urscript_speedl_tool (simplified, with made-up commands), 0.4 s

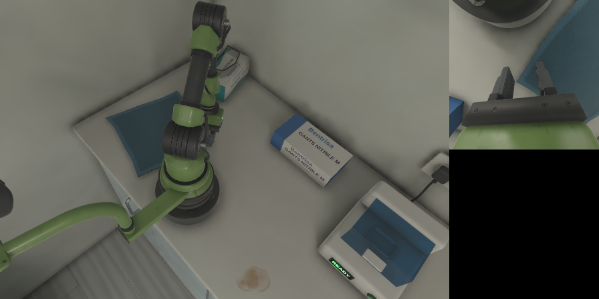R -16 753 540, -8 94 -32, -97 0 23, 42. Camera 809, 5 83 55, 100 -6 0

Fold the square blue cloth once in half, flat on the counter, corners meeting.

speedl(in_tool([-0.055, -0.003, 0.023, 0.00, 0.00, -0.01]), a=5)
rq_move(140)
